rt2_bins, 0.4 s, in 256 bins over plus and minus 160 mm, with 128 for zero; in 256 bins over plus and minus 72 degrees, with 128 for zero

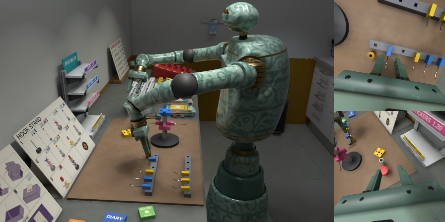R 621 -226 996, 23 67 -71, 95 -32 0, 45. L 478 263 889, -25 1 -97, 1 100 1, 30. Base. Camera 327 1412 1549, 5 -92 -38, -100 -6 0

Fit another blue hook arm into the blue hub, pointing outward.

0 128 128 128 128 128 128 151 124 127 113 127 129 127 186 128 128 128
